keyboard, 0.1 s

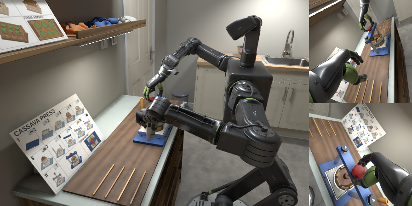R 0 472 1123, 1 100 0, -96 1 -30, 41, tips 16 18 124, 24 74 125, 7 74 125, -10 42 56, -22 42 51. L -18 460 776, -9 97 24, 33 26 -91, 41, tips 15 -19 124, 24 -74 126, 6 -75 126, -10 -40 66, -22 -39 60. Base. Camera 699, 0 40 91, 100 0 0

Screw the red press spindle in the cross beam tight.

R> w1 e12 x15 L> x1
